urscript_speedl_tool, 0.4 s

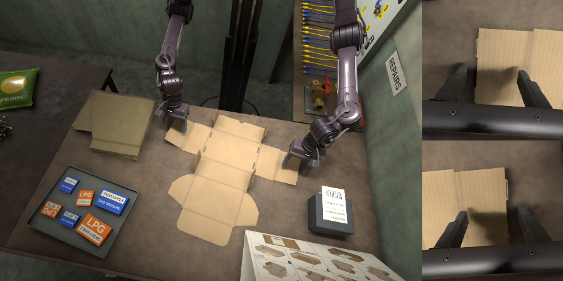R -121 819 513, -1 98 -22, -94 6 33, 70. L 340 820 347, -13 98 -17, -94 -7 35, 70. Base. Camera 857, 3 87 48, 100 -3 0

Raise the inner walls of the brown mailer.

speedl(in_tool([-0.007, -0.013, 0.050, 0.00, -0.10, 0.00]), a=5) # right
rq_move(94) # right
speedl(in_tool([-0.007, 0.016, 0.050, 0.01, -0.08, -0.01]), a=5) # left
rq_move(92) # left
set_base([0.000, 0.000, 0.000])
